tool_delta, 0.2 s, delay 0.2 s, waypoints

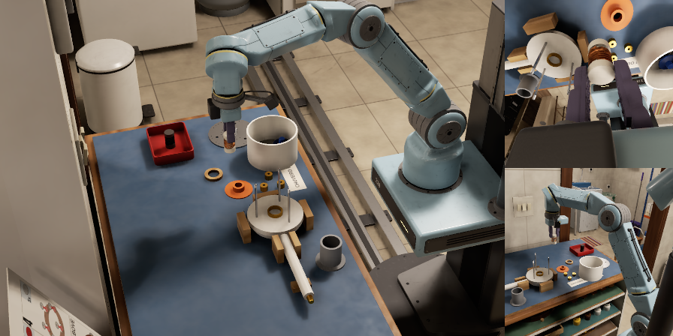R -80 1078 1460, -1 100 0, -24 0 97, 23. Camera 2172, -2 62 78, 100 3 0

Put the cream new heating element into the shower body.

R441410501500499500477
